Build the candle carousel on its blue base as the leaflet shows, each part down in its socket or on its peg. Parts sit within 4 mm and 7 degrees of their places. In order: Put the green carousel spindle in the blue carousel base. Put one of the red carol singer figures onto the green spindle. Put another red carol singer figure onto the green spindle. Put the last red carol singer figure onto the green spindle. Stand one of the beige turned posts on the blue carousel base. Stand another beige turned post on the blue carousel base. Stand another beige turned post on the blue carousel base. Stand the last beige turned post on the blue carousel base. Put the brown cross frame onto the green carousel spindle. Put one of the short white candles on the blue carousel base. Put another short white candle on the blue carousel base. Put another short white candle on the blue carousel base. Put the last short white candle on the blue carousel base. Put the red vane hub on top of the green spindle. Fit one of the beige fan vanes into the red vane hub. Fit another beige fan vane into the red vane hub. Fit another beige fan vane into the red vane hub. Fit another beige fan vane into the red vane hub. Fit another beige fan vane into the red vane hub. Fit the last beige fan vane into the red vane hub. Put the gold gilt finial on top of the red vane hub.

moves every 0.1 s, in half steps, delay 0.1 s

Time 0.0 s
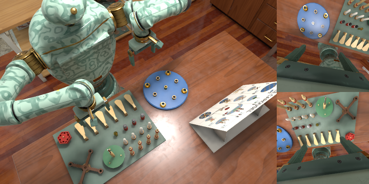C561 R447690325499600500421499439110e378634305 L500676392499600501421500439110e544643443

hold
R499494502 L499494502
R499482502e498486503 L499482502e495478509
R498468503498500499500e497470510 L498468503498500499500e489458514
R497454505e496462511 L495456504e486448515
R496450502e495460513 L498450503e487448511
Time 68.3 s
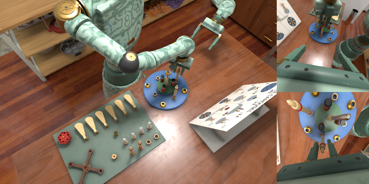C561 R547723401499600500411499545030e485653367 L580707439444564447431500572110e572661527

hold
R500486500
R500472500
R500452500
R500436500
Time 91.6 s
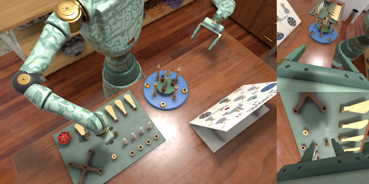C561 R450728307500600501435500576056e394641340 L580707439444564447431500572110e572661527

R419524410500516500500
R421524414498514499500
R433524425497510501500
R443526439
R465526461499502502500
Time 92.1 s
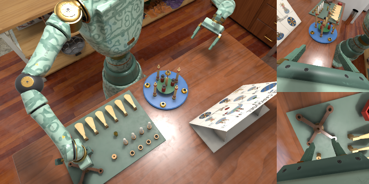C561 R431734286501600501444500583056e397645339 L580707439444564447431500572110e572661527

R483524478
R495514492
R498506499
R500500500
hold
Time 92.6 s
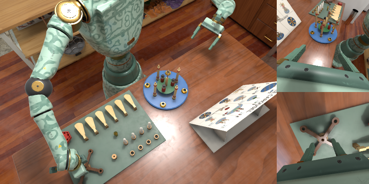C561 R426739280500600501445500584056e402649339 L580707439444564447431500572110e572661527

hold
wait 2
R502518501
R502536501
R501542503
R499536502
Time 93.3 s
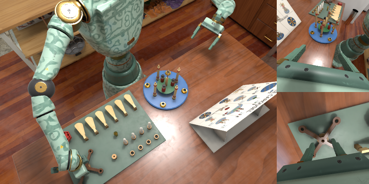C561 R426744280500600501445500584056e406654339 L580707439444564447431500572110e572661527

R499520502
R500506500
hold
R500498500501500498460
R498498499501500498460
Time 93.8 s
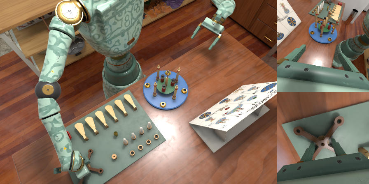C561 R426748280501600501445500584056e408656339 L580707439444564447431500572110e572661527

R498500499500500500460
R500500500500500500490
R500500500500498500490
R500500500500500500490
hold
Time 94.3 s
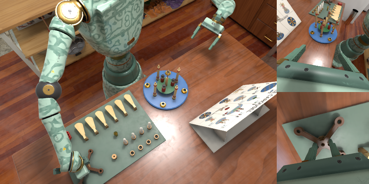C561 R426748280501600501445499584038e408656339 L580707439444564447431500572110e572661527

hold
R500488500
R502474501
R503452506
R513434517500498500500
R534426537500496500500e450440503
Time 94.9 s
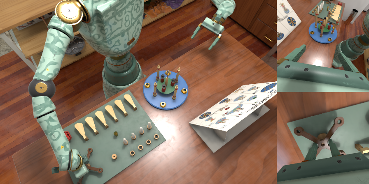C561 R428739281501600501445500583038e401649339 L580707439444564447431500572110e572661527

R556430559501494498500
R572444578503488499500
R582458586502482501500
R586464590502480501500
R586466590503480499500
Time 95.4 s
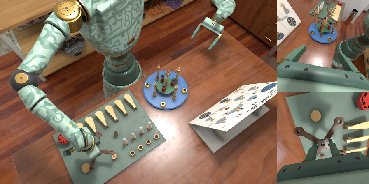C561 R446725301500600500435500576038e393639340 L580707439444564447431500572110e572661527

R586466590501480498500
R586466590501478498500
R586466590502478501500
R586466590502478501500e552498482
R586464590502478501500e562494481
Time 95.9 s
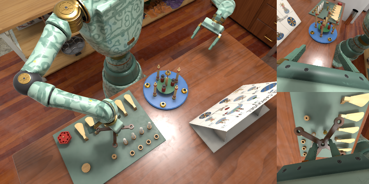C561 R469716325500600500421500561038e401639337 L580707439444564447431500572110e572661527

R586466590500480500500
R584466589501480498500
R584466589501478498500
R585466588502478501500
R586466590500478500500
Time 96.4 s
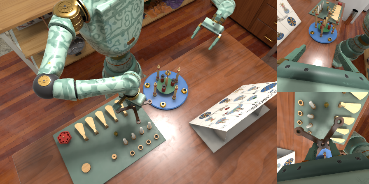C561 R492706349499600500410499545038e422638333 L580707439444564447431500572110e572661527

R584464589501480498500
R582466588501480498500
R582466588500480500500
R582466588500480500500
R584466587501482498500
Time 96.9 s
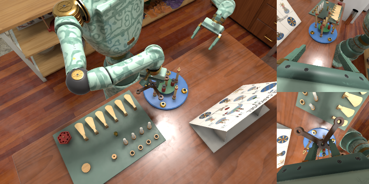C561 R514697373499600500404499527038e452635338 L580707439444564447431500572110e572661527

R577470583501486498500
R565486571501492498500
R551504556501496498500
R532520533
R513528513
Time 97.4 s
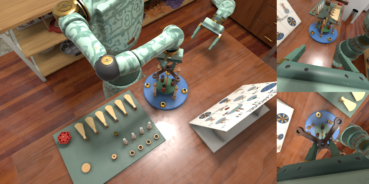C561 R530696390499600500402499520038e471635349 L580707439444564447431500572110e572661527

R502520504
hold
hold
hold
hold
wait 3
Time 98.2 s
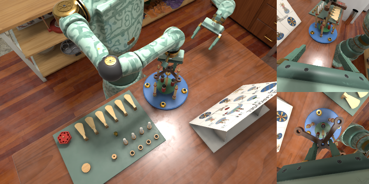C561 R531698390500600500402500520038e471636349 L580707439444564447431500572110e572661527

hold
R498500499
R497504501
R497508501
R499510502
R500510500
R500510500
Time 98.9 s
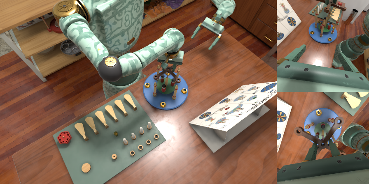C561 R530701390500600500402499520038e471638349 L580707439444564447431500572110e572661527

R498508499
R497508501
R499510502
R499510502
R500510500
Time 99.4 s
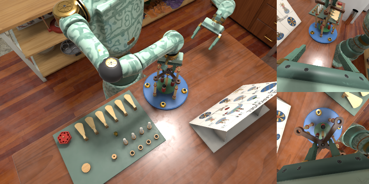C561 R530703390500600500402500520038e471639349 L580707439444564447431500572110e572661527

R498510499
R499508502
R499508502
R500510500
R500510500
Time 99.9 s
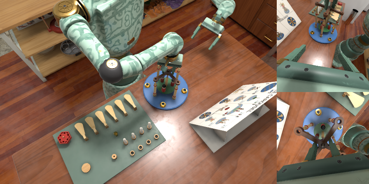C561 R531706390500600500402500520038e471641349 L580707439444564447431500572110e572661527

R499508502
R497508501
R498510499
R500510500
R500508500
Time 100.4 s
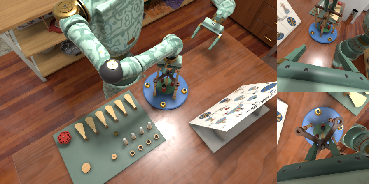C561 R530709390500600500402499520038e471642350 L580707439444564447431500572110e572661527

R500508500
R499510502
R499510502
R497510501
R497510501
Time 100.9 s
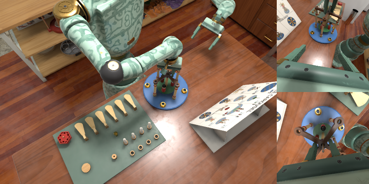C561 R530712390500600500402500520038e471644350 L580707439444564447431500572110e572661527

R498508499
R500508500
R500508500
R499510502
hold
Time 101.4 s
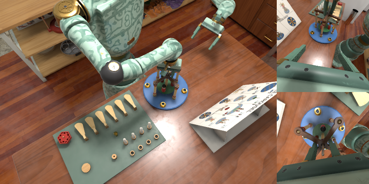C561 R530715390500600500402500520038e471646350 L580707439444564447431500572110e572661527

R500502500
R500500500
hold
hold
R500500500500500500512
hold
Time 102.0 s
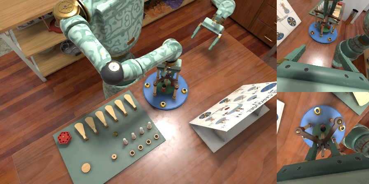C561 R530715390499600500402499520039e471646351 L580707439444564447431500572110e572661527

hold
hold
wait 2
R498486499
R498470499
R500450500
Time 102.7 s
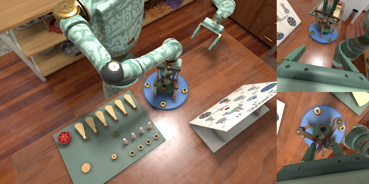C561 R530713390499600500402499520050e471646350 L580707439444564447431500572110e572661527

R498438499
R493452484e489476487
R485476466500504500500e475492480
R474504438500516500500
R462524415500530500500
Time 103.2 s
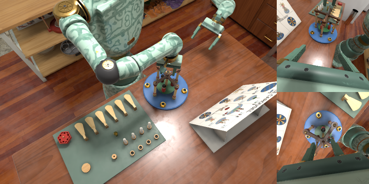C561 R528703383500600500403500525050e466639345 L580707439444564447431500572110e572661527

R456538402500540500500
R453540395500548500484
R450542392499550502500
R452542393499548502500
R454542394500548500500
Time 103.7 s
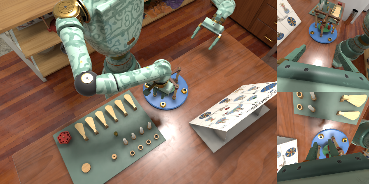C561 R515714355500600501422499563034e446645338 L580707439444564447431500572110e572661527

R454542396498548499500
R460540407498538499500
R468538425498526499500
R477534452497514501500
R488528477
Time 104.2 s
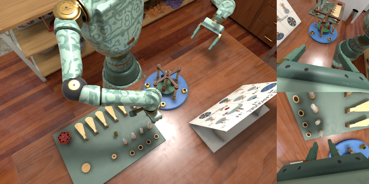C561 R506724333500600501444499583034e437649336 L580707439444564447431500572110e572661527

R496516491500500500500
hold
hold
hold
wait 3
R497514501
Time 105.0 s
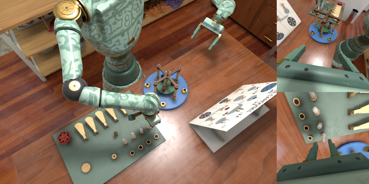C561 R506727331500600501445499583034e437651337 L580707439444564447431500572110e572661527

R497530501
R499540502
R499542502
R497538501
R498530499
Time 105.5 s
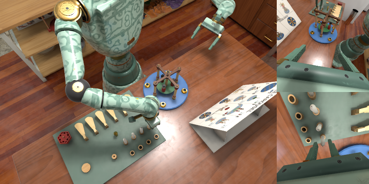C561 R505736332500600501445499583034e438656338 L580707439444564447431500572110e572661527

R500516500
hold
hold
R500498500498500499466
hold
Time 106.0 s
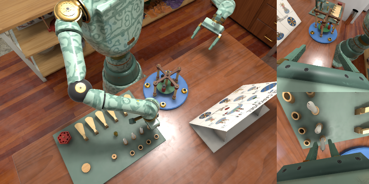C561 R505739331500600501445499583034e439657339 L580707439444564447431500572110e572661527

hold
hold
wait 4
R497492501
R497482501
R500468500
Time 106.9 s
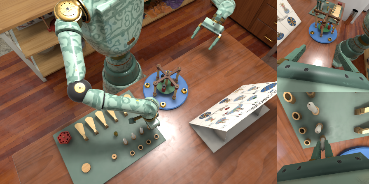C561 R505738331500600500445500583013e438656338 L580707439444564447431500572110e572661527

R502456501
R508436507
R518418517
R538412539
R556414559502500501500
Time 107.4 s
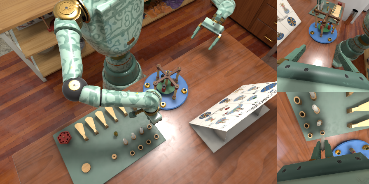C561 R509720335501600500445500583013e439647336 L580707439444564447431500572110e572661527

R569424571
R577434578e575480519
R579440582e580482526
R579440582e581480532
R578444581e584476538
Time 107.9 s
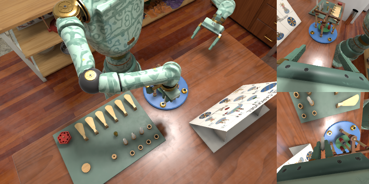C561 R529702356500600500445500583013e459641342 L580707439444564447431500572110e572661527

R581450583
R583470584
R580496585
R572534575
R559568561
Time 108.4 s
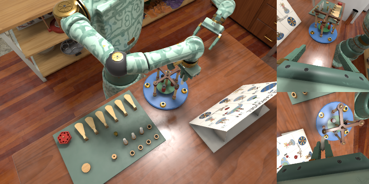C561 R551698378499600500445499583013e482638358 L580707439444564447431500572110e572661527

R541596541
R526610527
R514608515
R506592506
R500570500
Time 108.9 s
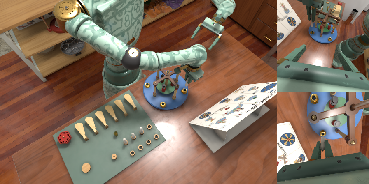C561 R558721385499600501445499583013e488651370 L580707439444564447431500572110e572661527

R498548499
R497524498
hold
hold
hold
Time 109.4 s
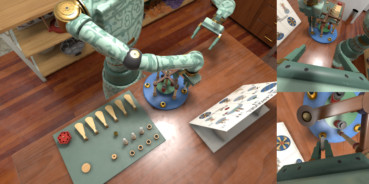C561 R558730385500600500445500583013e489657374 L580707439444564447431500572110e572661527

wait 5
R500502500
R500506500
R498508499
R497508501
R497508501
